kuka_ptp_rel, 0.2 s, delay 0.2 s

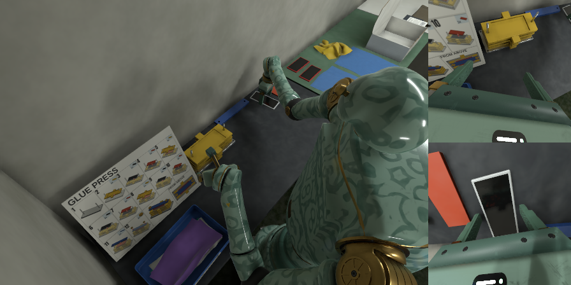R joints 23 30 60 63 137 120 98, 272 -680 22, 0 0 -100, 40 92 0, 83. L joints 35 5 -49 111 64 -104 33, 414 -88 182, 28 -55 -78, -89 -46 1, 110. Torso joints 383. Base. Camera 315 383 992, 13 -59 -80, -98 -21 0

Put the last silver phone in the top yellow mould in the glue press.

R: PTP_REL {A1 0.02, A2 -0.18, A3 0.12, A4 0.13, A5 -0.02, A6 -0.31, A7 0.28}
